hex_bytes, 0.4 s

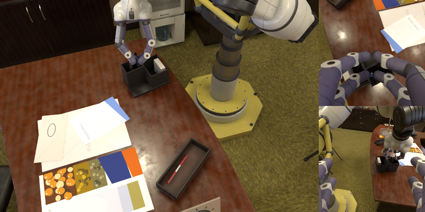R -92 685 1271, 31 41 -86, -92 -9 -38, 202, tips 29 -117 235, 29 116 235, -29 116 235, -29 -116 235. L -132 863 894, 2 87 -50, -100 0 -4, 7, tips 29 16 235, 29 -17 235, -29 -17 235, -29 17 235. Camera 1025, -4 80 60, 100 5 0

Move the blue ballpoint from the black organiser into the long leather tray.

8008008008008008000008008008008008008008008008008008008008358007A3800800800FFE8007CB8008008478008007E9801800822801
